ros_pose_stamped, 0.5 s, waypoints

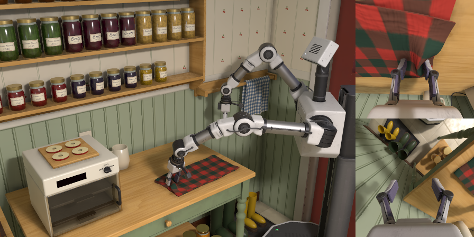R 539 -221 146, 2 -1 -100, 0 100 -1, 80. L 778 300 24, 23 -22 -95, 70 72 0, 40. Camera 482 1867 971, 15 -92 -36, -99 -16 -1
right_pose: {position: {x: 0.5387, y: -0.2215, z: 0.1460}, orientation: {x: 0.000, y: 1.000, z: -0.007, w: 0.008}}
right_gripper: {position: 0.0798}
left_pose: {position: {x: 0.7776, y: 0.2996, z: 0.0239}, orientation: {x: 0.371, y: 0.915, z: -0.060, w: 0.150}}
left_gripper: {position: 0.0403}

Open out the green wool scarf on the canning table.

right_pose: {position: {x: 0.5387, y: -0.2213, z: 0.1461}, orientation: {x: 0.000, y: 1.000, z: -0.007, w: 0.009}}
left_pose: {position: {x: 0.7610, y: 0.2838, z: 0.0254}, orientation: {x: 0.370, y: 0.915, z: -0.061, w: 0.149}}
left_gripper: {position: 0.0183}
